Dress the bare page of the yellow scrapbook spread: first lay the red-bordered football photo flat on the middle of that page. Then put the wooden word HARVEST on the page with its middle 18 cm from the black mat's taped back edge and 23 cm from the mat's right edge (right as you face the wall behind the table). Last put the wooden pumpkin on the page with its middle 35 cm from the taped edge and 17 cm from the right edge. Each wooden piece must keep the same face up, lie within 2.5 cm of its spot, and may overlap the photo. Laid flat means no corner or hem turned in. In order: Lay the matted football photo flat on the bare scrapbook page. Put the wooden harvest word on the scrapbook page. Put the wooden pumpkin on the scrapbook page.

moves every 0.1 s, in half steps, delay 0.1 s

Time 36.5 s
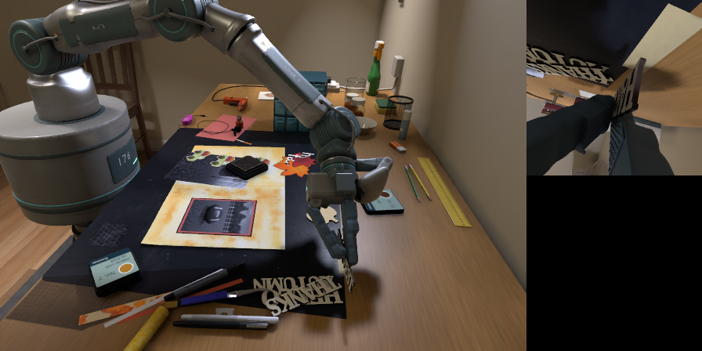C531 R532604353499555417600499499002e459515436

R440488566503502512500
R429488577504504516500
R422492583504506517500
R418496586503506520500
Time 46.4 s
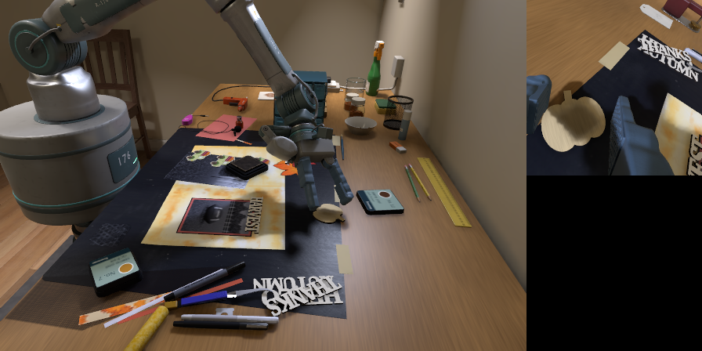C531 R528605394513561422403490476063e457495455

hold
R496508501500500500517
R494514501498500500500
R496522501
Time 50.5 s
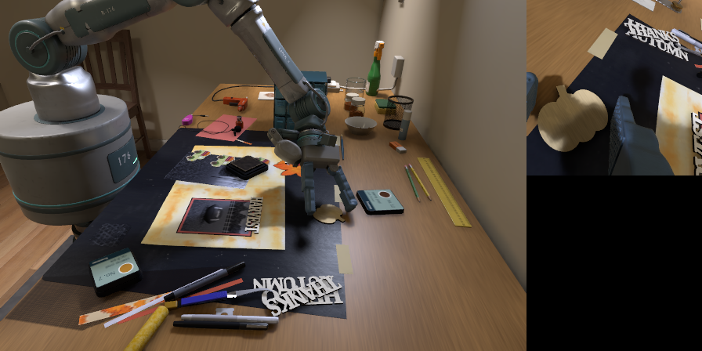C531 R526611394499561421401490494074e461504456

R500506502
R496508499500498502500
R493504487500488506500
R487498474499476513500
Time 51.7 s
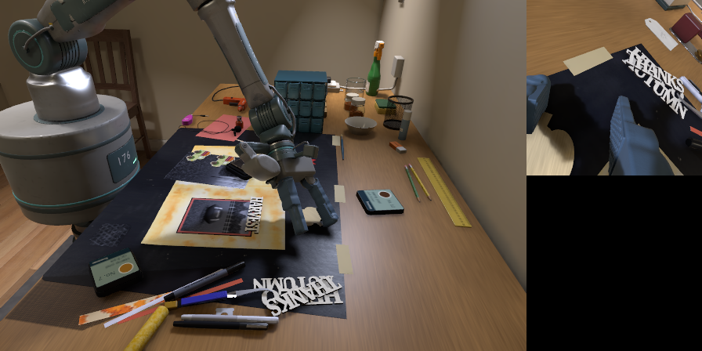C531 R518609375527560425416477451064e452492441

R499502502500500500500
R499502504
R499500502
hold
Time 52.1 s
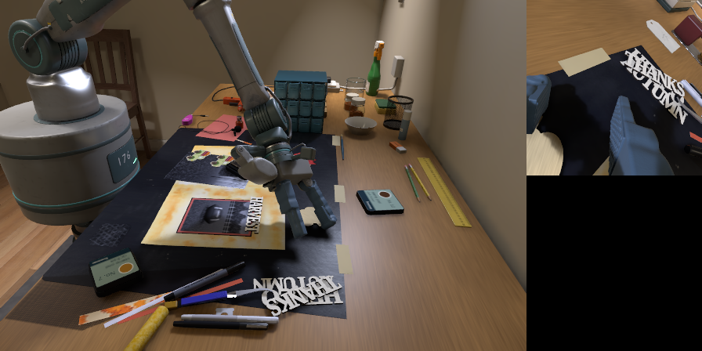C531 R518609374527561425416478451064e451491441

hold
hold
R500494506500504500500
R499486513500508498500
R501482522499516496500
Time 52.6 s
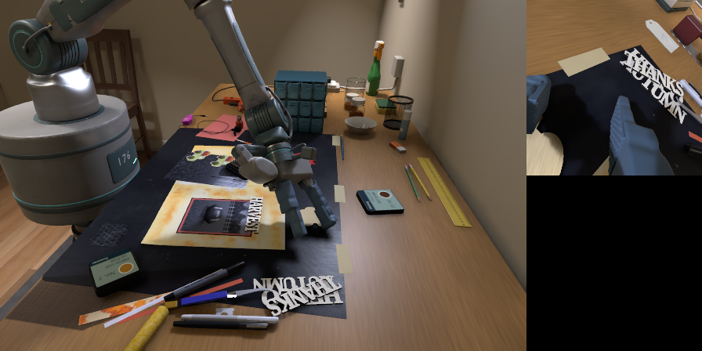C531 R519608375526561425415477452064e452491442

R504484534501522496488
R505488544501526496500
R504490549501530496475
R504496549501532496500
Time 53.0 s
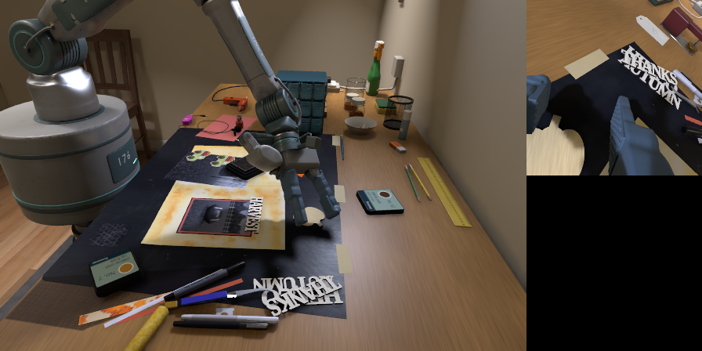C531 R519605382516560422408480466059e454492449

R504500549500534494479
R504504550500534494500
R504504550500534494500
R504510549500532494500
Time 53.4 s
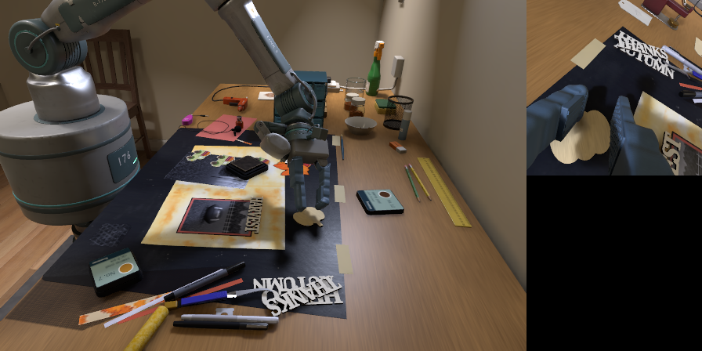C531 R521605392499561421402485489029e458497456

R503516547500530494500
R502522541499524494500
R502526533499520496500
R500524518500512498500
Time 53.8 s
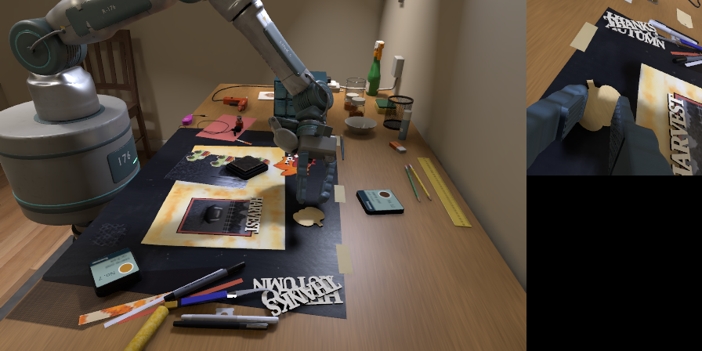C531 R522608402486561422401489509029e462505461

R500520506500506498500
R497510497
R498504492
R497500486
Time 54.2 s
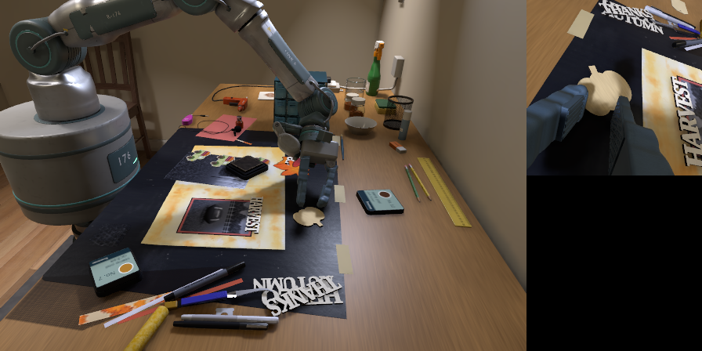C531 R522612403483561422401490514029e463508461

R495500479
R494500467
R493502454
R490502445
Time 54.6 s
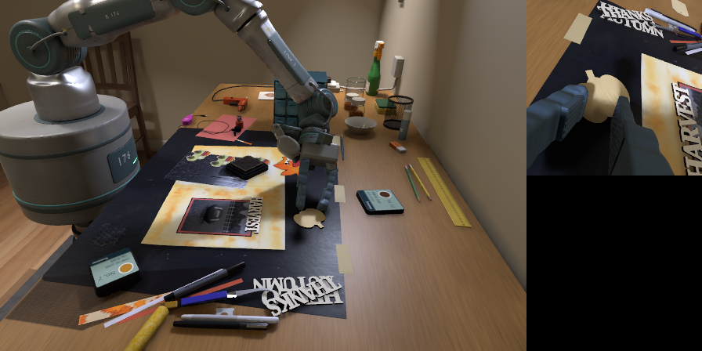C531 R521611398483561422401490513029e463508457

R488504441
R487504439
R487506437
R487506437
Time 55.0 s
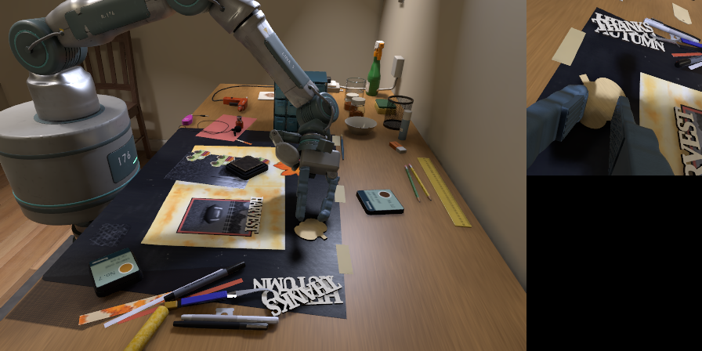C531 R520611386484561422401490513028e462508450

R487506439
R488508443
R488506451
R490506461
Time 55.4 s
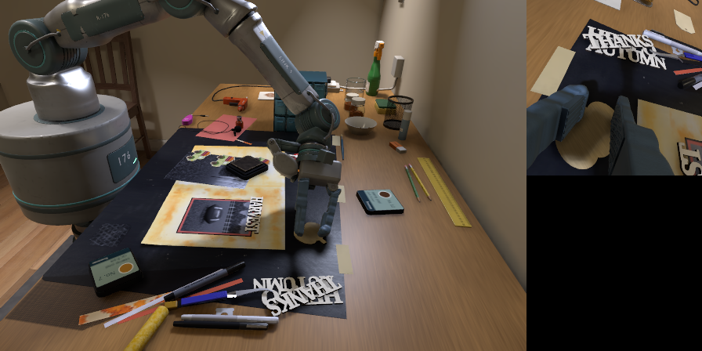C531 R518611375484561423401491513029e460509444

R493506471
R494506485
hold
hold
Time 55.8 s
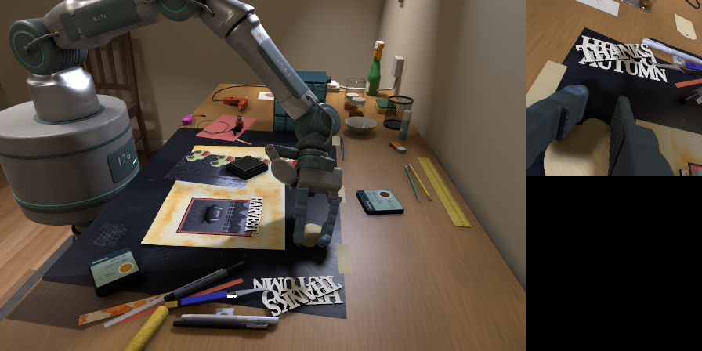C531 R517611370484561423401491513029e460510442

hold
hold
hold
R499500504
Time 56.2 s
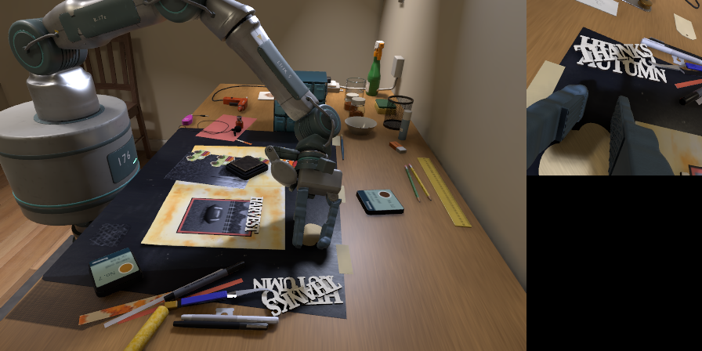C531 R517611369483561423401490514029e460510442

R499498504500498502507
R499496504500492502500
R501494504500484500523
R502490501500474498500
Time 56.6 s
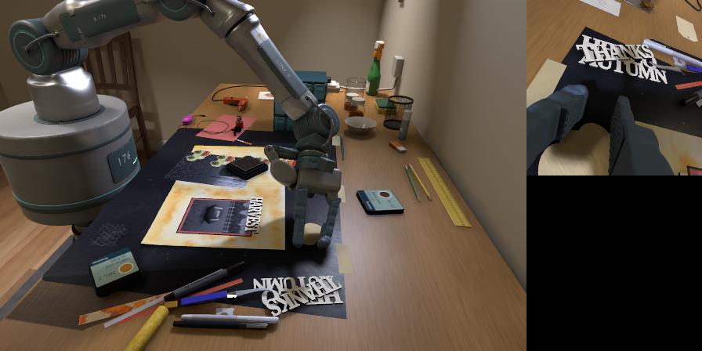C531 R517611370487561422401489508045e459507442

R504488501500464498524
R504488501500456500500
R505488503500452500516
R503488503500450500500
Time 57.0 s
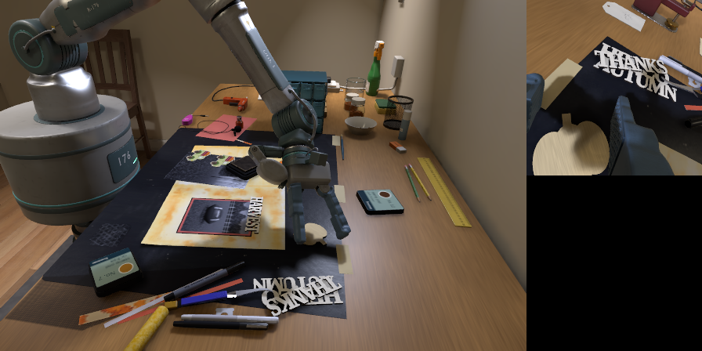C531 R518609370507561421402490483073e456499441

R503490505500448500500
R503492505502448500500
R504492507502448500500
R502492508500452498500
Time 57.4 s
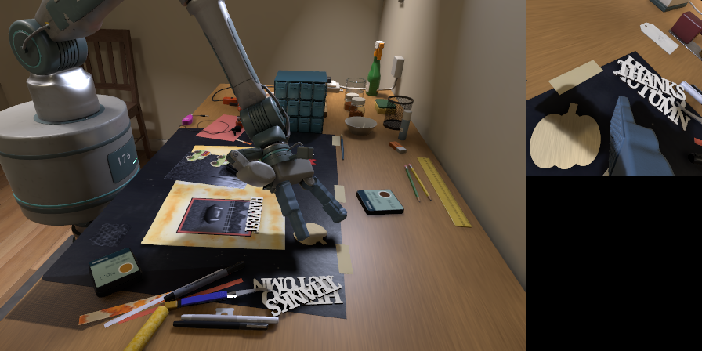C531 R520606371538561431417490445082e447488436

R500496510500456498500
R500502508500462500500
R501502506500470500500
R501502504500482500500
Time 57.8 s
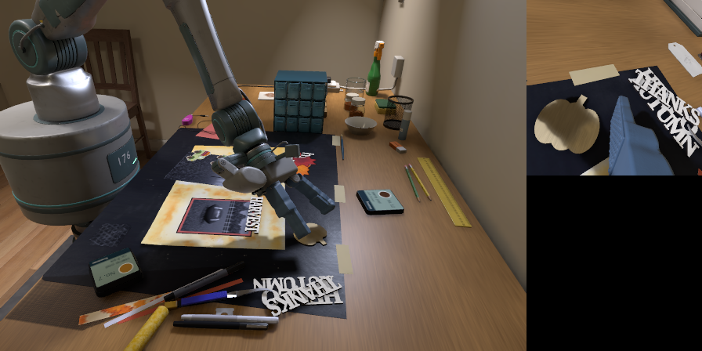C531 R520606372555561443434490425082e443485431

hold
hold
hold
R499510504
R500520508
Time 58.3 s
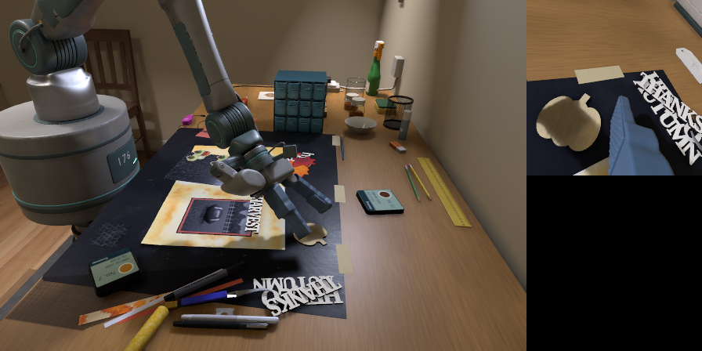C531 R520606372557561445437490423082e443485430

R502526508498500500500
R501522506498500500493
R501516504
R499510504500500500482
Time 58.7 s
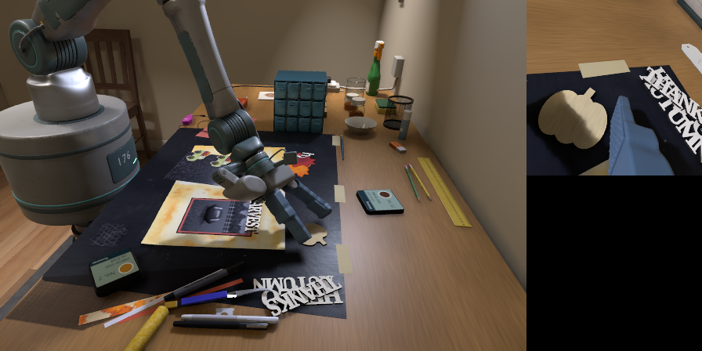C531 R520611373557561445437489423081e445488430

R499506504
R499508502499500502500
R498502500492500508500
R496498499485500514500
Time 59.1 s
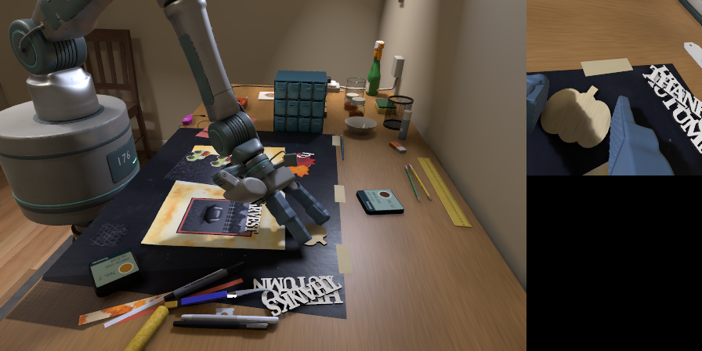C531 R521611373557561445437489423065e445488430

R493494496483500515500
R489496488483502515500
R485498479486502512500
R481500474490500509500
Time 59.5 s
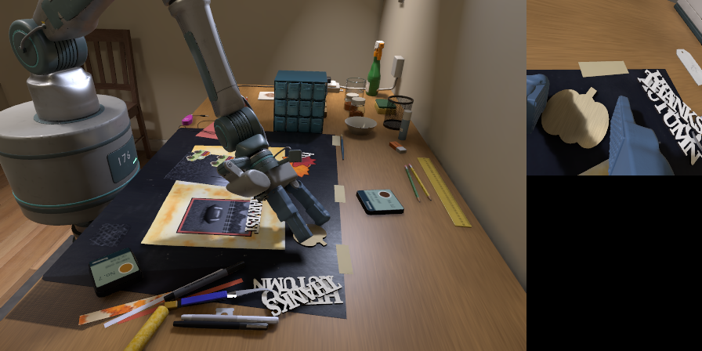C531 R520609372552560439438477425065e446488432

R478504468493500506500
R475504467
R475506467
R478506470
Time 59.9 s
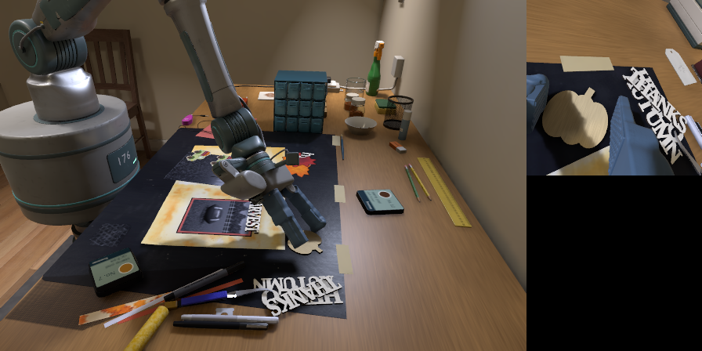C531 R517608367551559438439474425065e444487429

R484506475
R487506483
hold
hold
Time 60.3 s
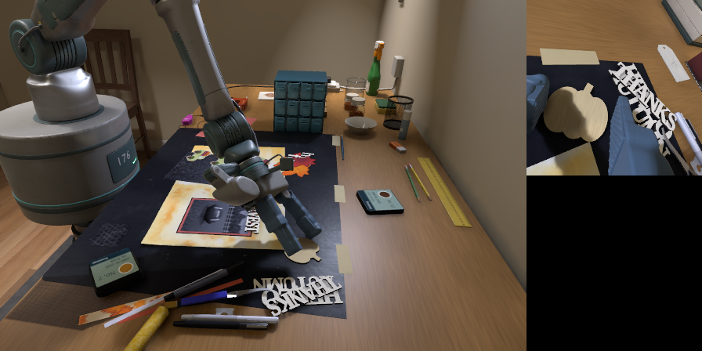C531 R514608363551560438439474425065e442487426

R495506497
hold
R495506497496502501505
R495502497
R495498497497502503513
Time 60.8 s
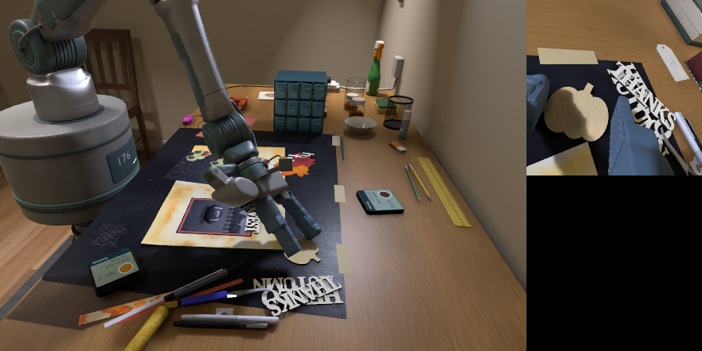C531 R514608362551559437438474426065e442488426

hold
hold
R499500502
R499502502500500500500
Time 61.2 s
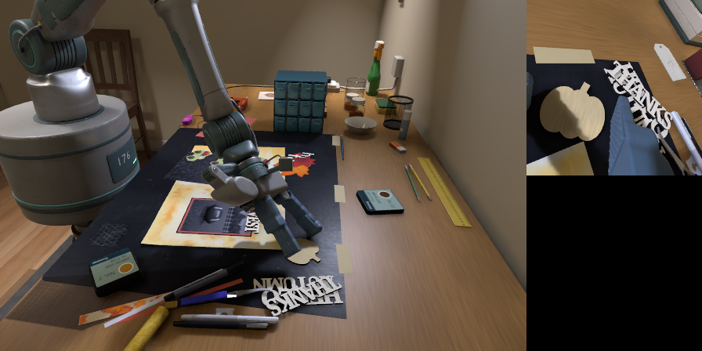C531 R514608362550559437438473426077e442487427

R500510498508504492500
R501518496518508483500
R500520494520510481500
R499514496515508484495
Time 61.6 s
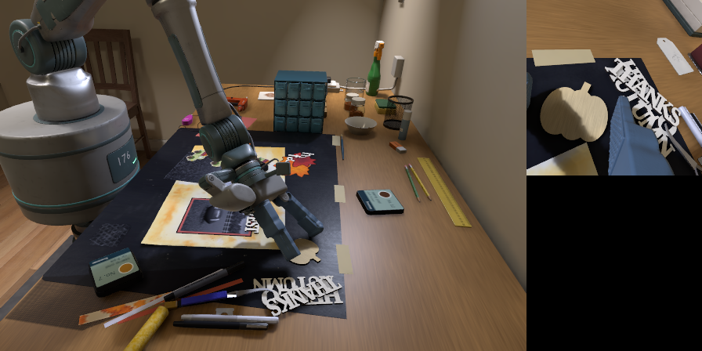C531 R514611361553561441433486427078e442489424

R500508502508506492500
R500506502
R501504504
hold
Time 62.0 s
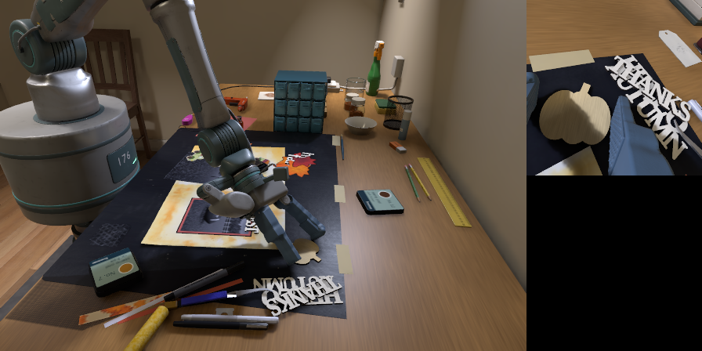C531 R514612361554561442431492428073e442489423

R497504503500500500490
hold
hold
hold
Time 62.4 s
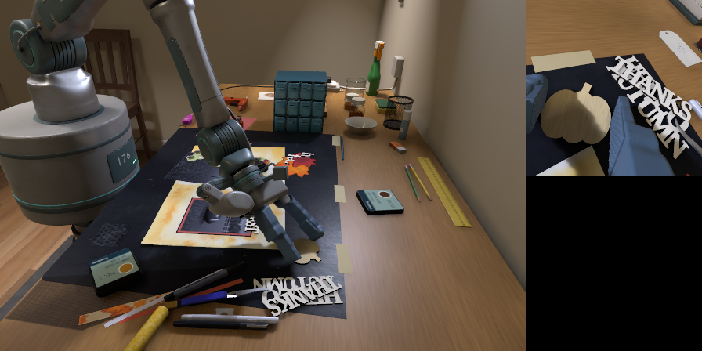C531 R515612362554561442431493428066e442489423

R498504499497500503500
R498502499493500506500
R498498500488500511494
R499496502485500514500
R499494502482500517493
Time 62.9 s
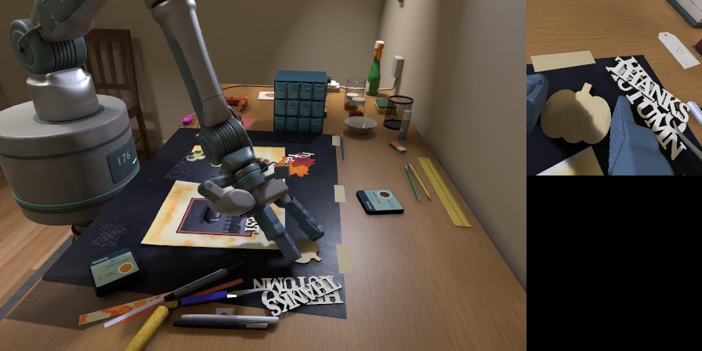C531 R515610362552561440432487428066e443489425

R499494502482500517500
R499496502483500516500
hold
hold
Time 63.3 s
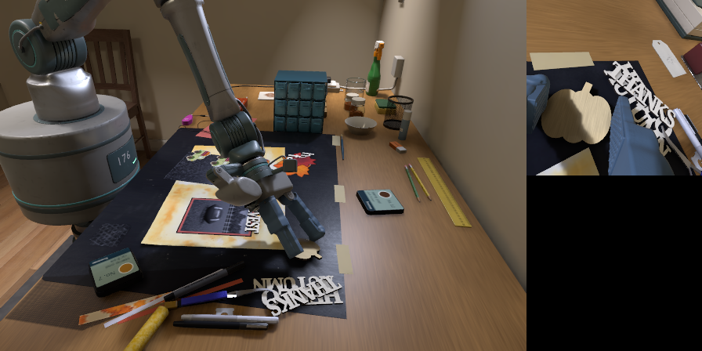C531 R515608362546559434434473430064e444488428

R496508501497500503500
R496508501495502503506
hold
hold
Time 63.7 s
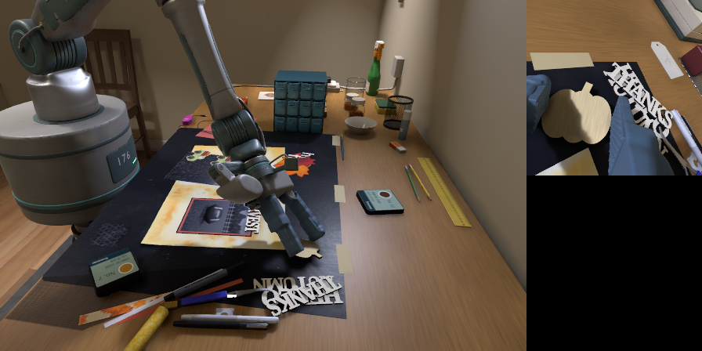C531 R515608362546558433433473431063e444489429

R495510495499500502500
R492510492500500502500
R486510487
R483510482
